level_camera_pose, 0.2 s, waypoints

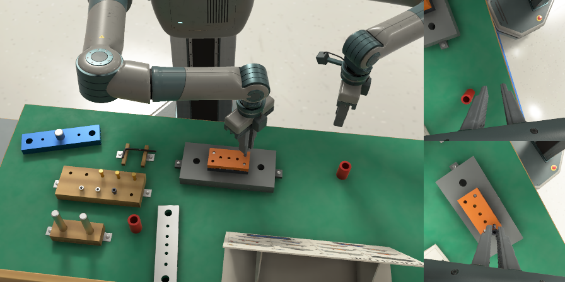R 92 1156 765, 0 100 0, 73 0 69, 12. L 346 1129 841, 0 100 0, 28 0 96, 28. Base. Camera 2117, 0 83 56, 100 0 0
R523789441500600500573500569012 L587782460500600500528500596028 B500500500

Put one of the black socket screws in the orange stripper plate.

R523791441500600500573500569000 L587782460501600500528500596027
